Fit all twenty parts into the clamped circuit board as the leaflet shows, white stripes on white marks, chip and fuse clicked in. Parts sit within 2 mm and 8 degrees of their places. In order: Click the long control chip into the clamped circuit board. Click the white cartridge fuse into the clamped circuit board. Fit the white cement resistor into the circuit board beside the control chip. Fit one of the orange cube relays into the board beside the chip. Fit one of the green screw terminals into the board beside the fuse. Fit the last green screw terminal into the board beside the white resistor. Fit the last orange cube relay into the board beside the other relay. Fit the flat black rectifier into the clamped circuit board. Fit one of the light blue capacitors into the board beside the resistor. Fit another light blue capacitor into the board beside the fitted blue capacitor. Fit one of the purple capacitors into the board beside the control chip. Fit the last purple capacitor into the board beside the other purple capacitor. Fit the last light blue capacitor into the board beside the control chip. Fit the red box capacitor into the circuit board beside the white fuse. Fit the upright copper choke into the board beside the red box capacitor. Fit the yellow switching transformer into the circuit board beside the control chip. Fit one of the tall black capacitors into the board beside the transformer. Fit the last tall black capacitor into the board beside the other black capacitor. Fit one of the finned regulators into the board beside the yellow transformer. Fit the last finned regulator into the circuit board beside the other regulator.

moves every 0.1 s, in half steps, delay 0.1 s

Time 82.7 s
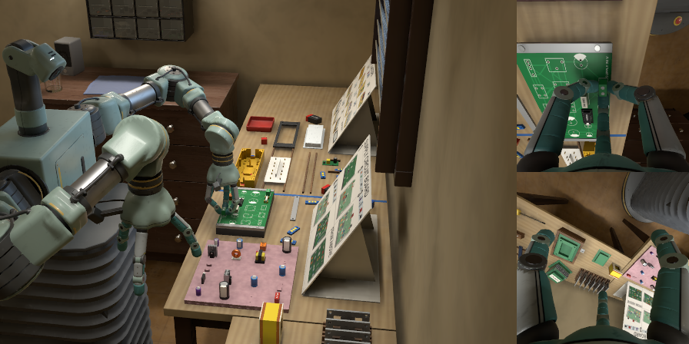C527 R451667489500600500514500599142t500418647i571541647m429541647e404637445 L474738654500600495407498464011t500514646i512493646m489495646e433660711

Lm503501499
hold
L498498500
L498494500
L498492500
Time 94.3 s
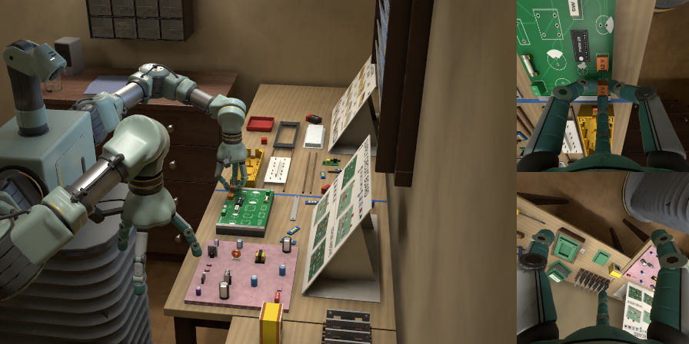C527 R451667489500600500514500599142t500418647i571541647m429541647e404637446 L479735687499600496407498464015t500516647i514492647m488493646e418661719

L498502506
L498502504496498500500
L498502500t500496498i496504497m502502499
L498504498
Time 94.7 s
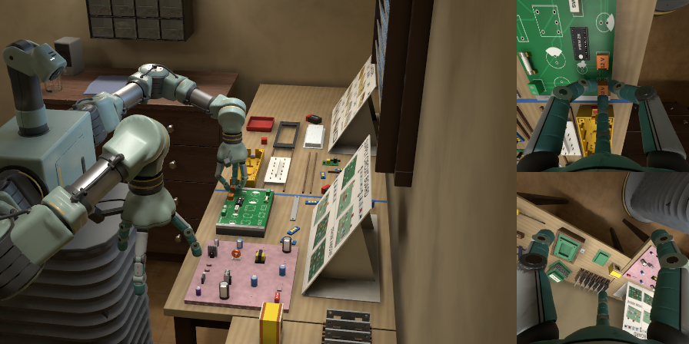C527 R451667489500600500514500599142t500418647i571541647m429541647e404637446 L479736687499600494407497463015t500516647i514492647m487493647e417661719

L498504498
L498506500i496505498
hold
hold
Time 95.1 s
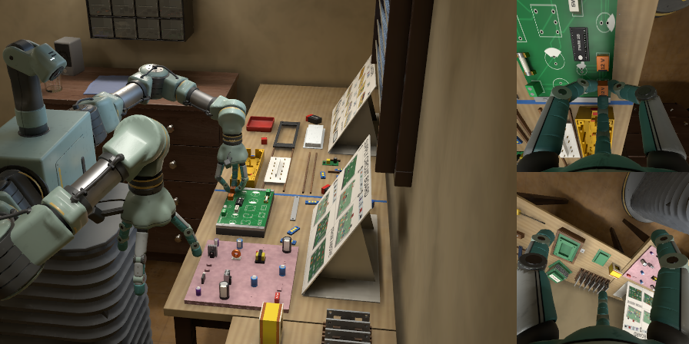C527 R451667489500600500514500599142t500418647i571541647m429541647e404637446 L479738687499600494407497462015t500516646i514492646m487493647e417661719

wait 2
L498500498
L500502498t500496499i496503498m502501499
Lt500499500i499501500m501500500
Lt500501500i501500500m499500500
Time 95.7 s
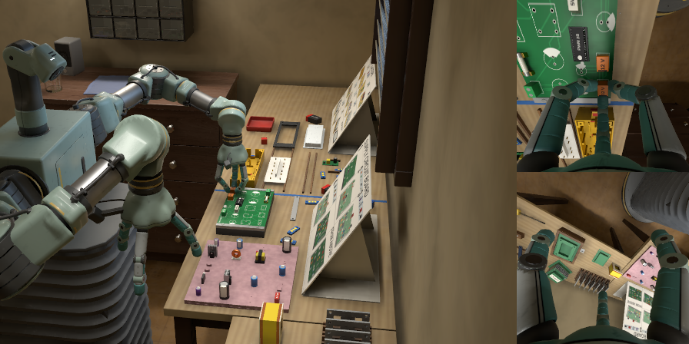C527 R451667489500600500514500599142t500418647i571541647m429541647e404637446 L480738687499600494407497462015t500516647i514492647m487493647e418662719

Lt500502500i502499500m498499500
Lt500502500i502499500m497499500
hold
hold
Lm499499500
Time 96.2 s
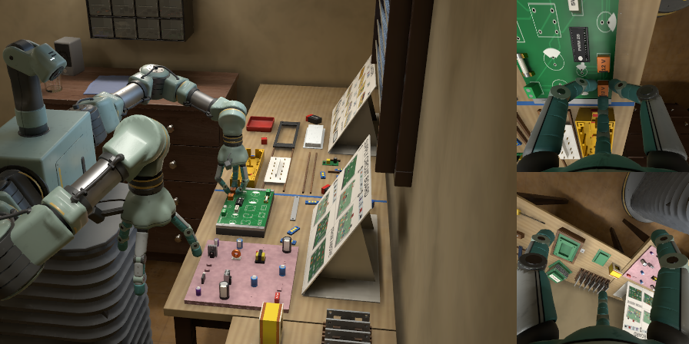C527 R451667489500600500514500599142t500418647i571541647m429541647e404637446 L480738687499600494407497462021t500519647i516491647m484491647e418662719

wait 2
L496488500
L496478500
L498464496m499499500
L497456490
L494460464
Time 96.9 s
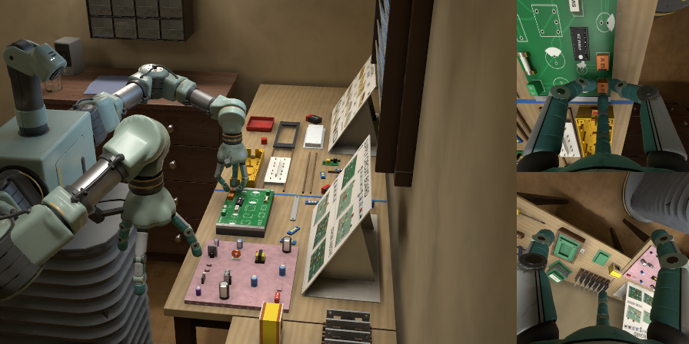C527 R451667489500600500514500599142t500418647i571541647m429541647e404637446 L479736687499600494407497462021t500519647i516491647m484491647e417661719

L488474433502500500500t500497500i497502500m503502500
L484488391t500496498i495503498m505503498e547480479
L480494357t500497500i497501500m503501500e570480468
L477496337502500500500t500497498i496502498m503502498e590478455
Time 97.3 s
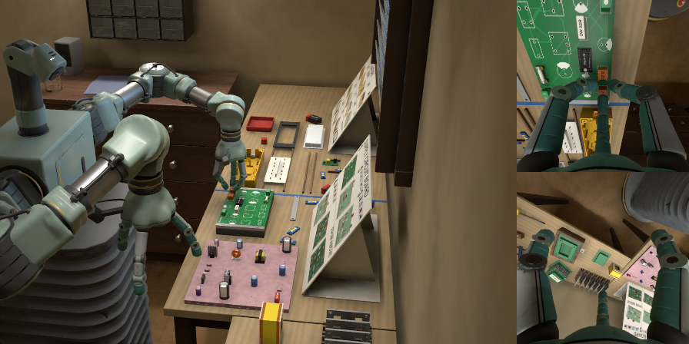C527 R451667489500600500514500599142t500418647i571541647m429541647e404637446 L478731679499600495407497462017t500517647i514492647m486492646e420660718

L475496329502500500500t500501500i501500500m499499500
L473498327502500500500t500501500m499500500
L472498325502502500500t500501501i502499501m499499501
L472498325
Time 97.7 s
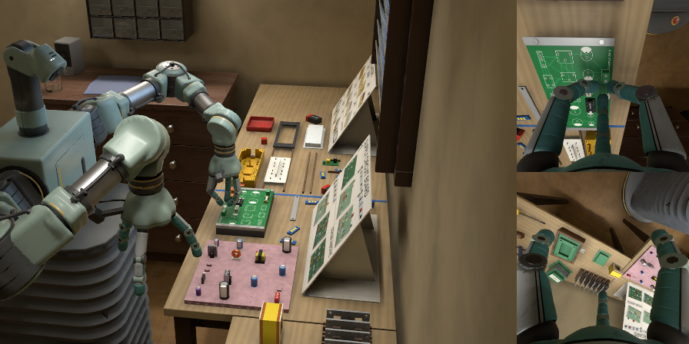C527 R451667489500600500514500599142t500418647i571541647m429541647e404637446 L475731652499600497407498462014t500516646i513493646m487492646e435656710

L472498325502500500500
L473498327
L473498327
L473500327500500498500
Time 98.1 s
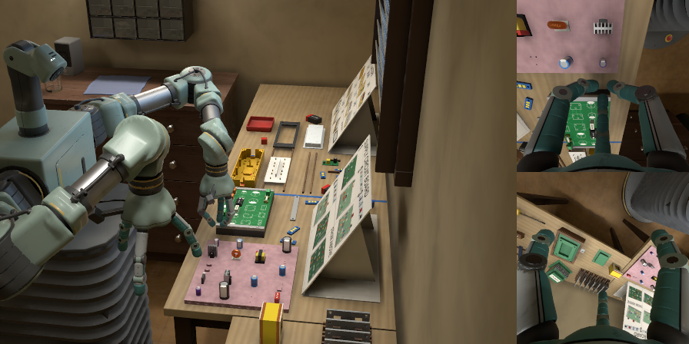C527 R451667489500600500514500599142t500418647i571541647m429541647e404637446 L471731624499600499407499463015t500516646i514492646m487492646e455655691

L475504329
L475516339502502498500
L476526355
L482530391
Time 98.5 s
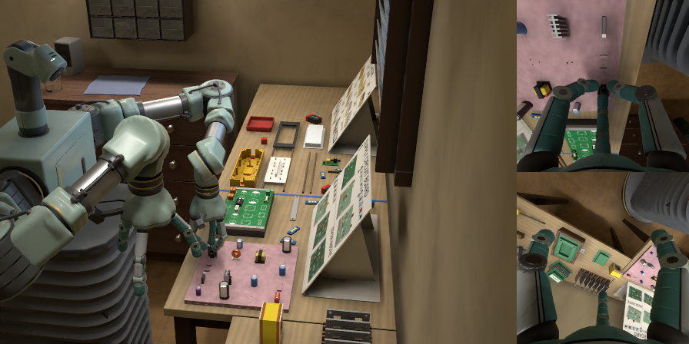C527 R451667489500600500514500599142t500418647i571541647m429541647e404637446 L467732596500600500407500463015t500516646i514492646m487492646e471657665

L488524431
L492514466
hold
hold
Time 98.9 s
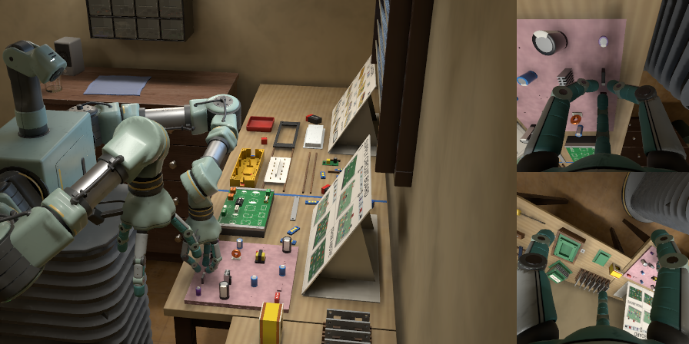C527 R451667488500600500514500599142t500418647i571541647m429541647e404637446 L465737581500600500407500463015t500516646i514492646m487492646e475661649

hold
hold
hold
hold
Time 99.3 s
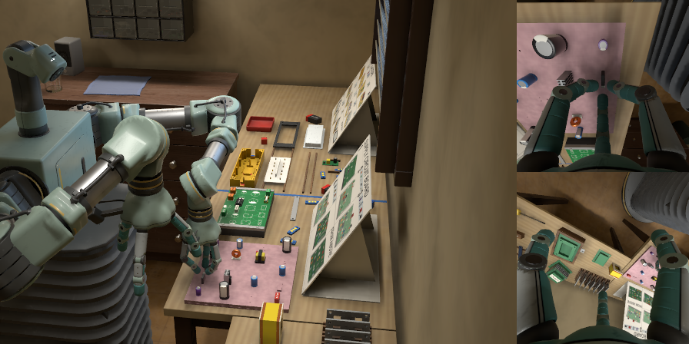C527 R451667489500600500514500599142t500418647i571541647m429541647e404637446 L464737581500600500407500463015t500516646i514492646m487492646e475661648

L500498504
L500498506
hold
hold
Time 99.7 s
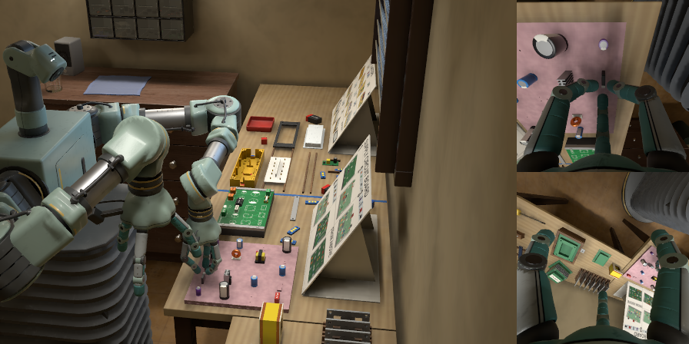C527 R451667489500600500514500599142t500418647i571541647m429541647e404637446 L465737581500600500407500463015t500516646i514492646m487492646e475661648

hold
L498500502
L498504502
L498510502
L498516502
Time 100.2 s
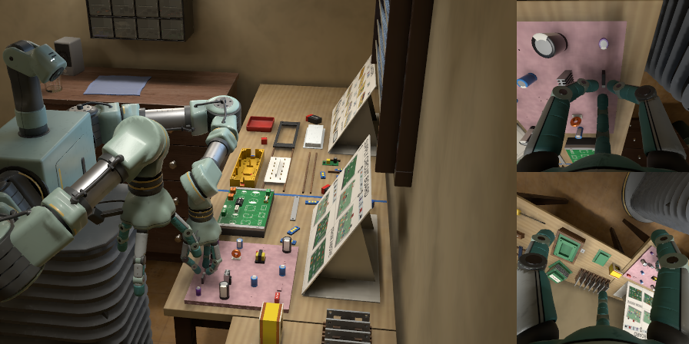C527 R451667489500600500514500599142t500418647i571541647m429541647e404637446 L465738581500600500407500463015t500516646i514492646m487492646e475662649

L498520502
L498520502
L498516502
L498510502
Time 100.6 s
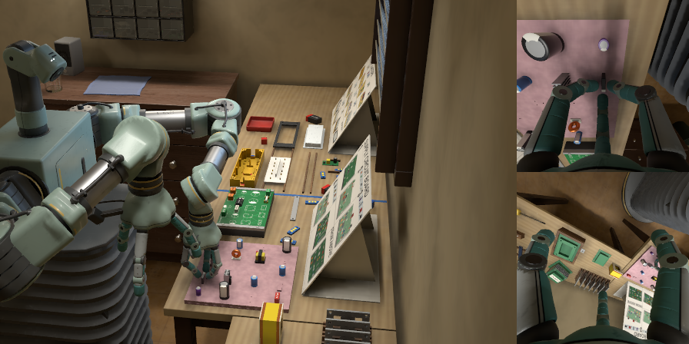C527 R451667489500600500514500599142t500418647i571541647m429541647e404637446 L465741581500600500407500463015t500516646i514492646m487492646e475664648

hold
hold
hold
Lt500495500i496502500m504502500
hold
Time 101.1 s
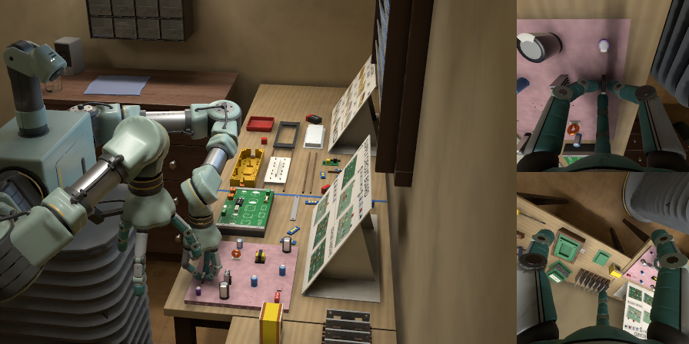C527 R451667489500600500514500599142t500418647i571541647m429541647e404637446 L465742581500600500407500463015t500516646i514492647m487492646e475665648

Lt500495500i496502500m504503500
L498498502t500495500i496503500m504503500
Lt500499500i500501500m504503500
Lt500499499i498502499m502501499
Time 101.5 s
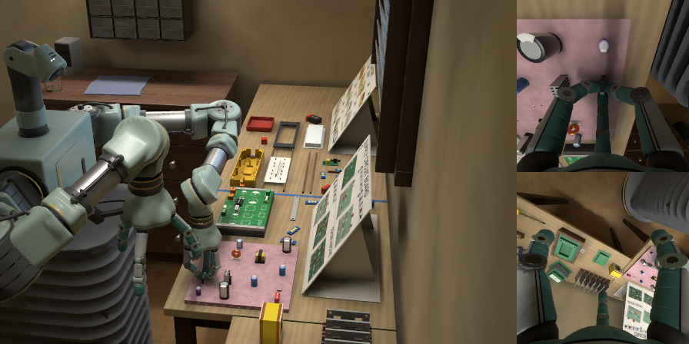C527 R451667489500600500514500599142t500418647i571541647m429541647e404637446 L465742581500600500407500463006t500510647i510494647m491494647e475665648

Lt500495497i493504496m505503496
hold
Lm504502498
hold
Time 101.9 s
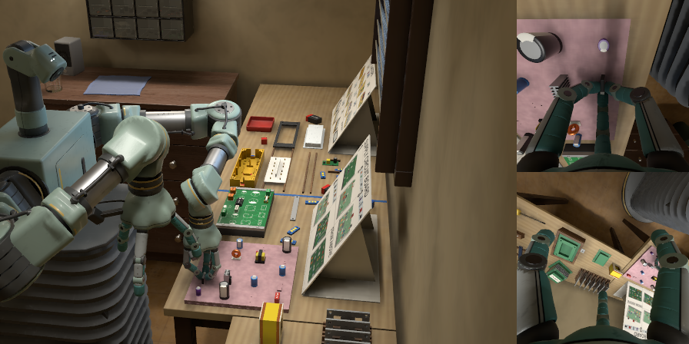C527 R451667488500600500514500599142t500418647i571541647m429541647e404637446 L465742581500600500407500463004t500510646i509494647m492495646e475665648

hold
L498488502m504503498
L500476504
L505452514
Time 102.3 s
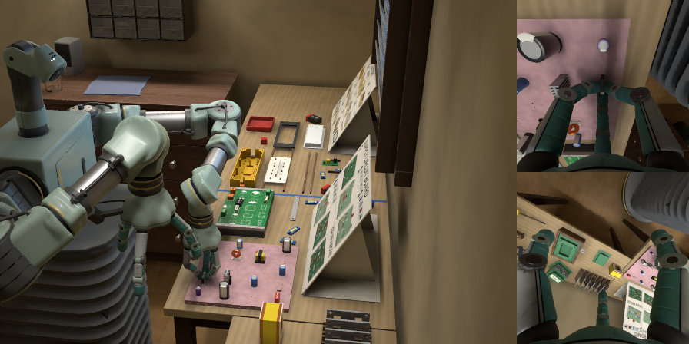C527 R451667489500600500514500599142t500418647i571541647m429541647e404637446 L465742581500600500407500463004t500510646i509494647m492495646e475665648

L514436531
L534436566
L551450599
L567470627498500502500
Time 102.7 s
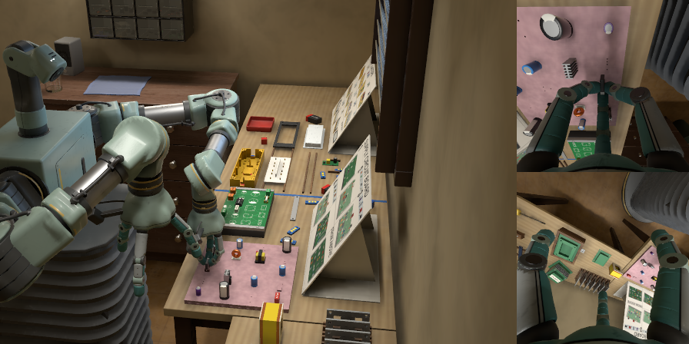C527 R451667488500600500514500599142t500418647i571541647m429541647e404637446 L468733587501600500407501464004t500510646i509494647m492495646e474658653

L574484640i495505497m504502498
L578494648
L580496650498500500500
L580498650
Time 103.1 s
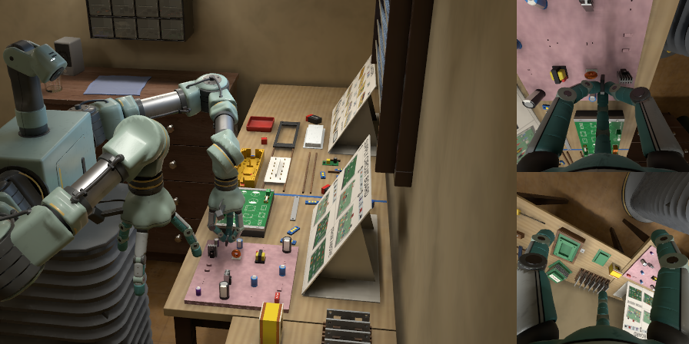C527 R451667489500600500514500599142t500418647i571541647m429541647e404637446 L482730612499600499407499464004t500510646i509495647m492495646e464654679

L580498650498500500500
L576500644498500500500
L571504634
L556514605
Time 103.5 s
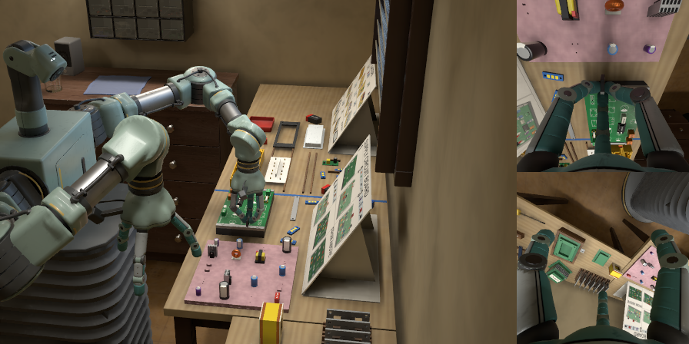C527 R451667489500600500514500599142t500418647i571541647m429541647e404637445 L494730633499600497407498463004t500510646i509495647m492495646e456654690

L538524574
L520526541
L507522518500500498500
L502512506
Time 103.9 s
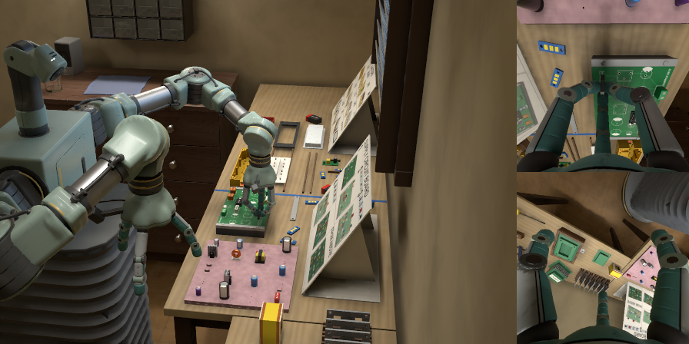C527 R451667489500600500514500599142t500418647i571541647m429541647e404637446 L500734645499600497407498463004t500510646i509495647m492495646e452656695

hold
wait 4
L496496498
L496496496
hold
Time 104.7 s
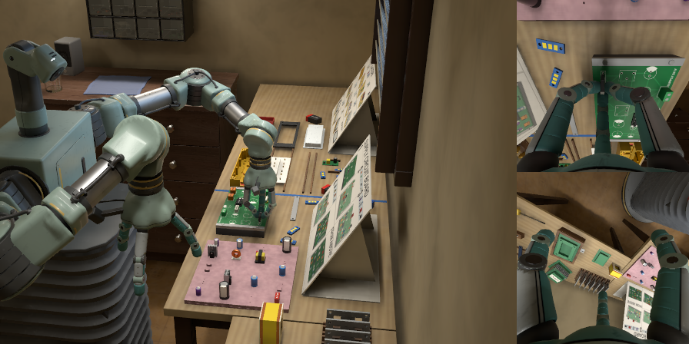C527 R451667489500600500514500599142t500418647i571541647m429541647e404637446 L500735645500600497407498463004t500510646i509495647m492495646e452657695

hold
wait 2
L498498502500498500500
L498500504500496500500
L498502504
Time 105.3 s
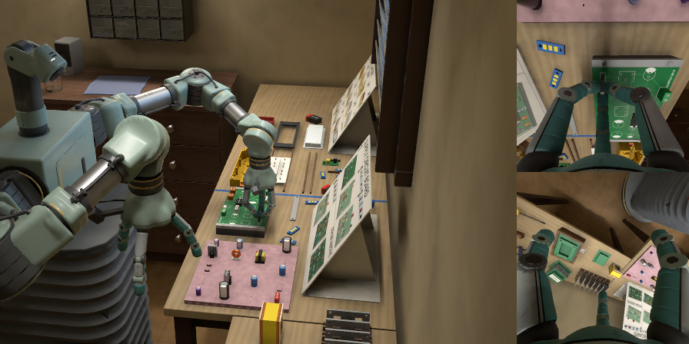C527 R451667489500600500514500599142t500418647i571541647m429541647e404637446 L500735645500600497407498463004t500510646i509495647m492495646e452657695

L498502502500496500500
L498504500
L498504500
L498506500
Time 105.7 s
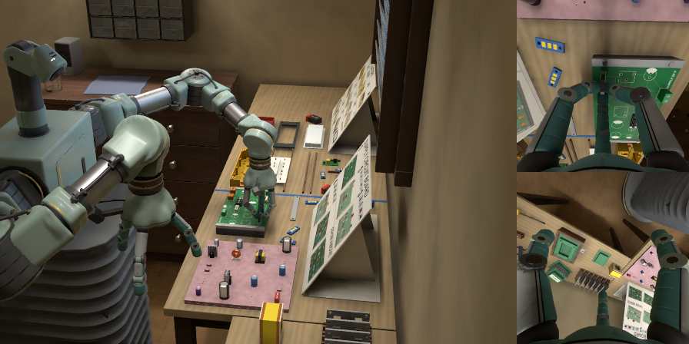C527 R451667489500600500514500599142t500418647i571541647m429541647e404637446 L500736645500600497408498461004t500510646i509495647m492495646e452658695

L498506500
hold
hold
hold
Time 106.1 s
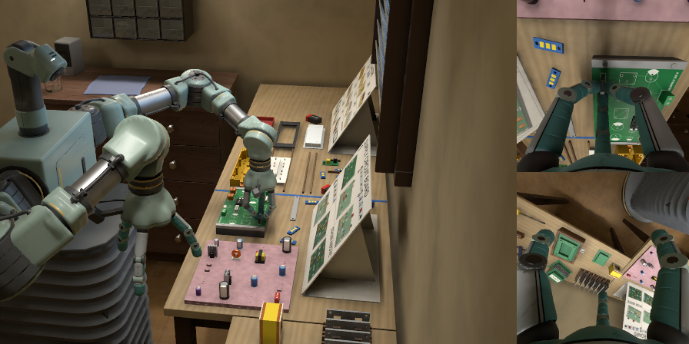C527 R451667489500600500514500599142t500418647i571541647m429541647e404637446 L500737645500600497408498461004t500510646i509495647m492495646e452658695

hold
L498500500i494506496m503502498
L498502500t500496498i496504497m502502499
Lt500499499i498501499m501501499
Lt500501500i501499500m499499500
Lt500502500i502499500m498499500
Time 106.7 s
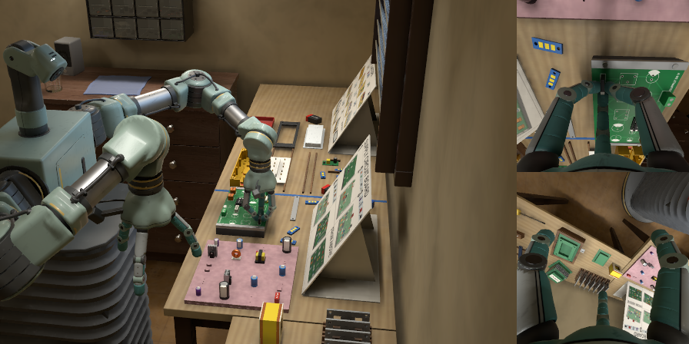C527 R451667489500600500514500599142t500418647i571541647m429541647e404637446 L500738645500600497408498461005t500511646i510494647m492495646e452658695

Lt500502500i502499500m498498500
Li502499500m498499500
Lt500501500
Lt500501500
Lm499499500
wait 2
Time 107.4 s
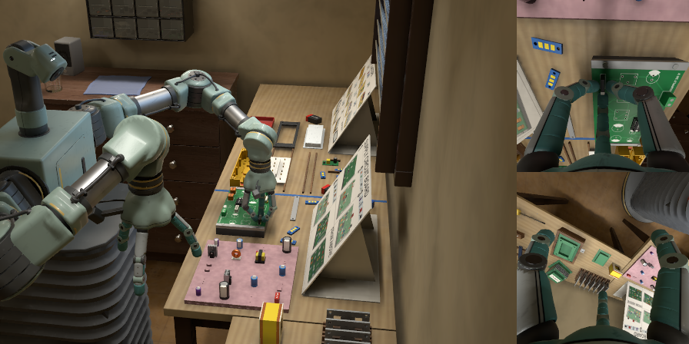C527 R451667489500600500514500599142t500418647i571541647m429541647e404637446 L500738645500600497408498461011t500514646i512493647m489493646e453659695

L498490500m499500501
L498480500
L498466500
L498456494500498500500t500505500i503498500m496498500
L495460476500492500500t500506500i505497500m495497500
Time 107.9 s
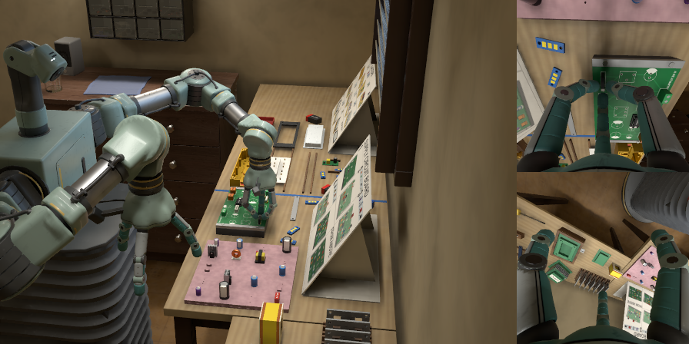C527 R451667489500600500514500599142t500418647i571541647m429541647e404637446 L500735645500600497408498461012t500514646i512493647m488493647e452657695

L495472448500482500500
L493486410500468500500
L493492376502456500500
L490496352502448500500
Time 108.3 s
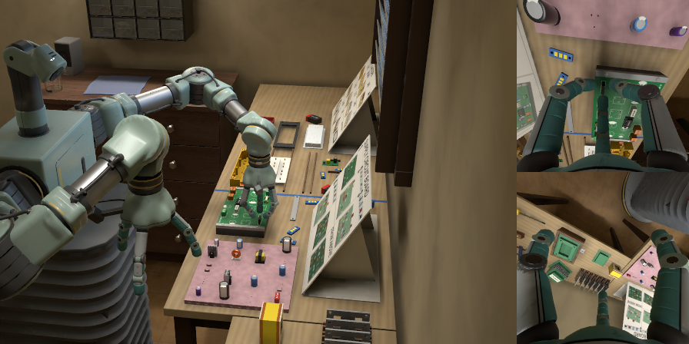C527 R451667489500600500514500599142t500418647i571541647m429541647e404637446 L500731636500600497413498451023t500519646i517490647m483490647e455655692

L489498342502444500500
L489498338502444500500
L489498338502442500500
L489498338502442500500
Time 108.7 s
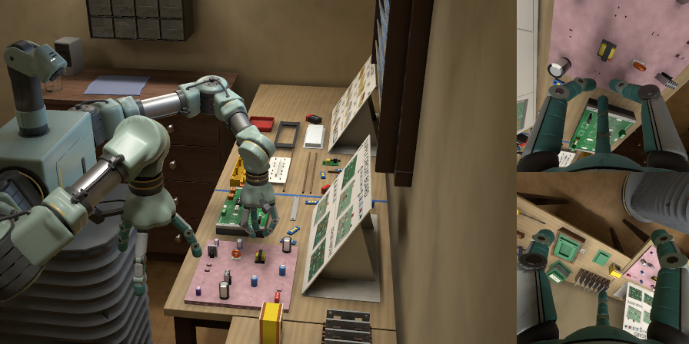C527 R451667489500600500514500599142t500418647i571541647m429541647e404637446 L499731611501600499432499427023t500519646i517490647m483490647e466656676

L487502340500442500500
L488512350500446502500
L489522368500452500500
L491524404500466500500
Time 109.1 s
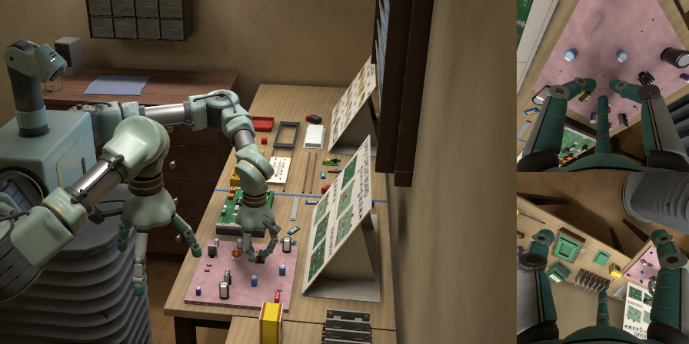C527 R451667488500600500514500599142t500418647i571541647m429541647e404637446 L497733582500600500461500408023t500519646i517490647m483490647e475660648

L495518440500478500500
L496510472
hold
hold
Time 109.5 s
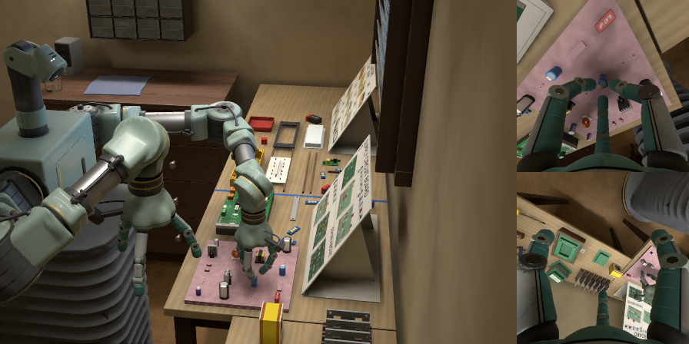C527 R451667489500600500514500599142t500418647i571541647m429541647e404637446 L496735574500600501470500405023t500519646i517490647m483490647e476663641

hold
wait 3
L498498506
hold
hold
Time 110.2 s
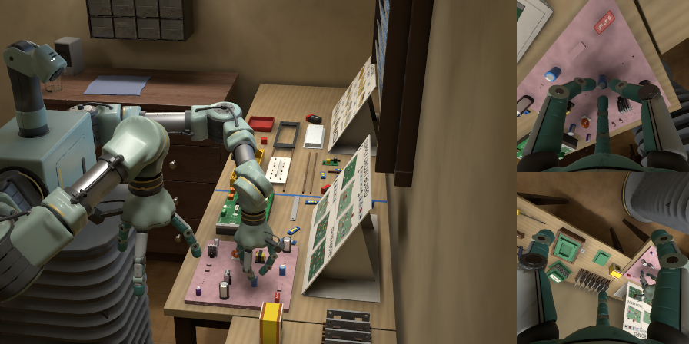C527 R451667488500600500514500599142t500418647i571541647m429541647e404637446 L496735575500600500470500405023t500519646i517490647m483490647e476663641

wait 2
L500498502
L500502502
L498508502
L498516502
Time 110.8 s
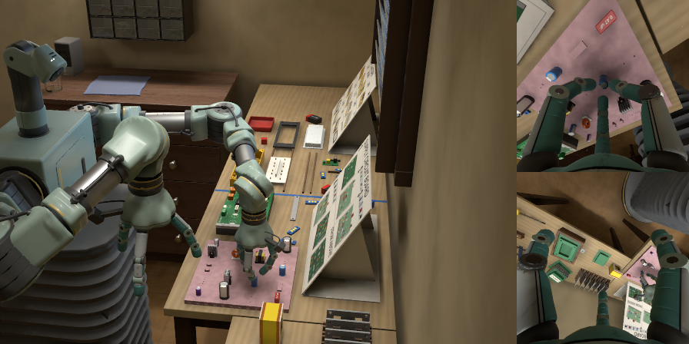C527 R451667488500600500514500599142t500418647i571541647m429541647e404637446 L496736575500600500470500405023t500519646i517490647m483490647e476663641

L498520502
L498520502
L498516502
L498510502
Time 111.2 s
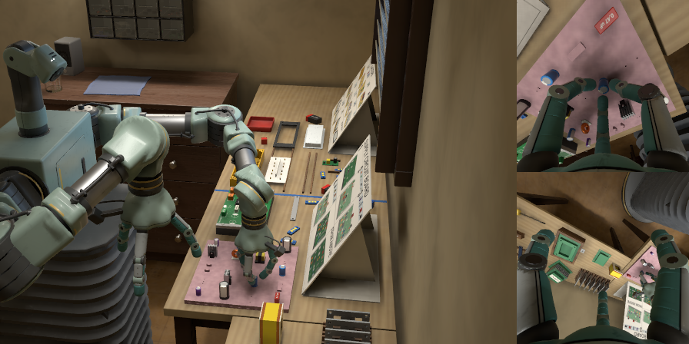C527 R451667489500600500514500599142t500418647i571541647m429541647e404637446 L496739575500600500470500405023t500519646i517490647m483490647e476665641

hold
hold
hold
Lt500495500i496503500m505503500
hold
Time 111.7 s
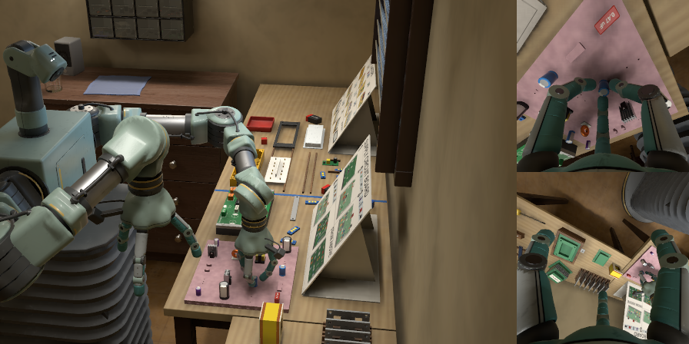C527 R451667489500600500514500599142t500418647i571541647m429541647e404637446 L497740575500600500470500405023t500519646i517490647m483490647e476666641

Lt500495500i495503500m505503500
Lt500495500i495503500m505503500
Lt500499500i499500499m502501499
Lt500497498i495503497m506503497
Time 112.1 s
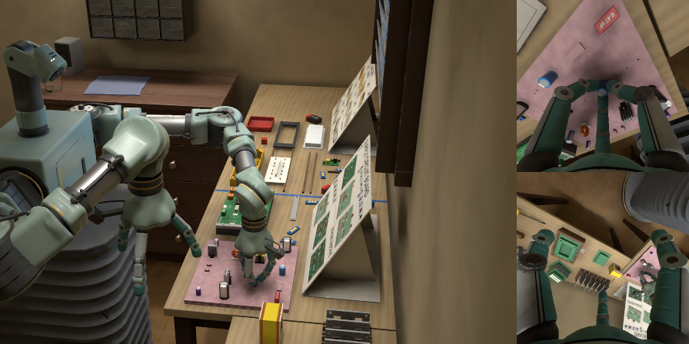C527 R451667489500600500514500599142t500418647i571541647m429541647e404637446 L496740575500600500470500405013t500514647i513493648m487493648e476666641

L498498502500498500500t500495497i492504496m509505495
Lm508504495
Li493504497m507504496
hold
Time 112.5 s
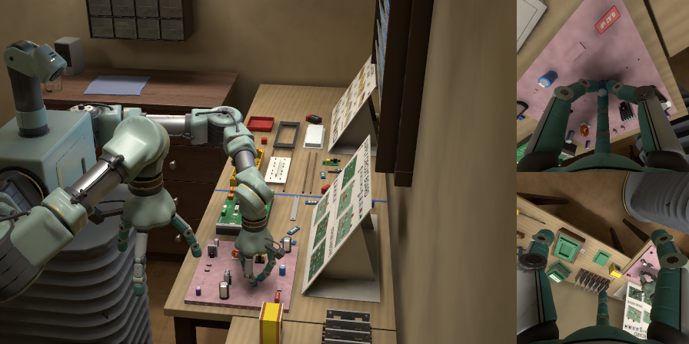C527 R451667489500600500514500599142t500418647i571541647m429541647e404637446 L497740575500600500470500404012t500514646i513493647m488493647e476666641

hold
L498488502
L496474506
L493450524
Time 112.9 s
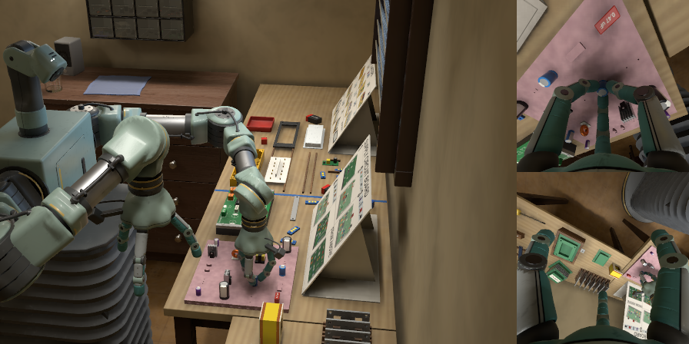C527 R451667489500600500514500599142t500418647i571541647m429541647e404637446 L496739575500600501470500404012t500514646i513493647m488493647e476665641

L489432551
L481436591
L475452628500502500500
L468474654
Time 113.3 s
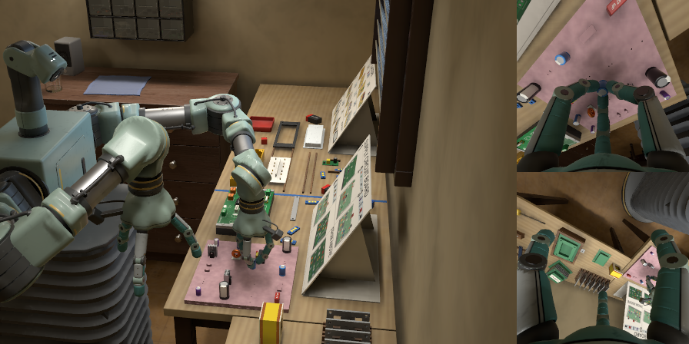C527 R451667488500600500514500599142t500418647i571541647m429541647e404637446 L494730586500600500470500405012t500514646i513493647m488493647e474658653

L465486668
L463494670
L463496672500502500500
L463498672
